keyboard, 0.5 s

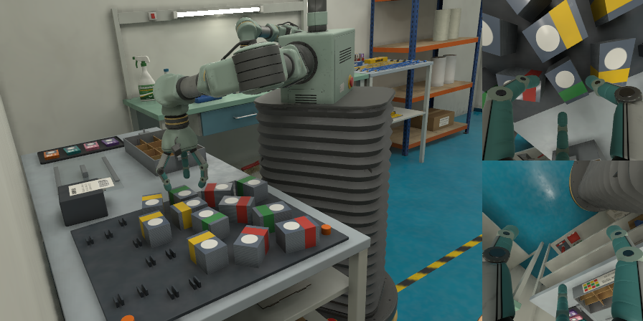R 16 278 1668, 0 100 0, -55 0 -83, 142, tips 0 -82 147, 71 41 147, -71 41 147. L -180 393 961, 0 100 0, -83 1 -56, 81, tips 0 49 147, 42 -24 147, -42 -24 147. Base. Camera 478, -3 34 94, 100 8 0

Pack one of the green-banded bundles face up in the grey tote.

L> f1 middle -1 0 0
